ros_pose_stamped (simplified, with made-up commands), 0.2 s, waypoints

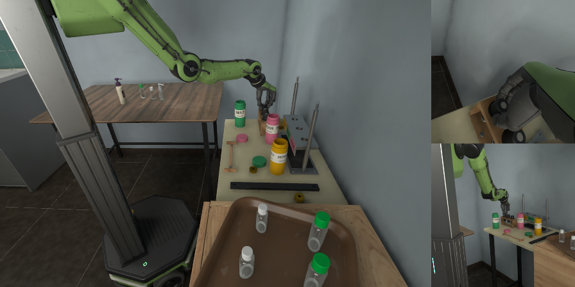R 653 -143 870, 0 0 -100, 100 3 0, 23, tips 15 27 125, 24 65 126, 6 65 125, -10 40 66. Base. Camera -9 -865 1292, 40 74 -55, 86 -50 -6
pose: {position: {x: 0.6535, y: -0.1434, z: 0.8703}, orientation: {x: -0.697, y: -0.717, z: 0.001, w: 0.001}}
gripper: {position: 0.0228}
thumb: {thumb_x: 0.0150, thumb_y: 0.0274, thumb_z: 0.1246}
index: {index_x: 0.0237, index_y: 0.0649, index_z: 0.1259}
middle: {middle_x: 0.0059, middle_y: 0.0655, middle_z: 0.1250}
ring: {ring_x: -0.0100, ring_y: 0.0404, ring_z: 0.0661}
base: {forward: 0.0000, left: 0.0000, turn_left: 0.000}

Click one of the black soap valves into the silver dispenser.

pose: {position: {x: 0.6536, y: -0.1434, z: 0.8703}, orientation: {x: -0.697, y: -0.717, z: 0.001, w: 0.001}}
gripper: {position: 0.0221}
thumb: {thumb_x: 0.0152, thumb_y: 0.0259, thumb_z: 0.1244}
index: {index_x: 0.0236, index_y: 0.0643, index_z: 0.1258}
middle: {middle_x: 0.0059, middle_y: 0.0615, middle_z: 0.1255}
ring: {ring_x: -0.0100, ring_y: 0.0404, ring_z: 0.0666}
